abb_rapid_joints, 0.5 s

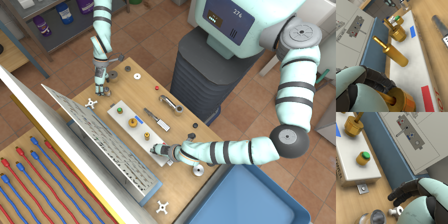R joints 51 65 -71 98 65 -37 37, 502 -243 69, 0 0 -100, 86 50 0, 59, tips 12 3 104, 20 75 105, 6 75 105. L joints 77 51 -103 85 107 -20 -14, 515 155 55, 0 1 -100, -53 85 1, 30, tips 18 -17 105, 21 -61 105, 4 -59 105. Torso joints 298. Base. Camera 653 234 881, -32 -21 -92, -71 70 9
T_ROB_R: MoveAbsJ [51.2,65.2,-71.3,97.8,65.3,-37.2,36.6], vmax, fine, tool0;
T_ROB_R: g_MoveTo 59.5;
T_ROB_R: Set_thumb [12.3,3.2,104.1];
T_ROB_R: Set_index [20.4,75.1,105.2];
T_ROB_R: Set_middle [5.6,75.5,105.3];
T_ROB_L: MoveAbsJ [76.6,51.1,-103.1,84.7,107.3,-19.8,-14.5], vmax, fine, tool0;
T_ROB_L: g_MoveTo 29.9;
T_ROB_L: Set_thumb [18.0,-17.4,104.6];
T_ROB_L: Set_index [20.6,-61.0,105.3];
T_ROB_L: Set_middle [4.3,-58.8,104.9];
Set_torso [297.8];
Set_base [0.0,0.0,0.0];

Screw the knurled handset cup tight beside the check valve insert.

T_ROB_R: MoveAbsJ [51.1,65.3,-71.2,98.1,65.0,-37.2,36.8], vmax, fine, tool0;
T_ROB_R: g_MoveTo 59.6;
T_ROB_R: Set_thumb [12.8,3.5,104.0];
T_ROB_R: Set_index [20.5,75.8,105.5];
T_ROB_R: Set_middle [5.4,75.7,105.2];
T_ROB_L: MoveAbsJ [64.8,46.3,-80.2,70.8,133.4,-53.6,-56.3], vmax, fine, tool0;
T_ROB_L: g_MoveTo 14.2;
T_ROB_L: Set_thumb [14.0,-52.0,90.5];
T_ROB_L: Set_index [18.0,-40.7,99.3];
T_ROB_L: Set_middle [4.6,-42.8,98.0];
Set_base [0.1,0.0,0.0];
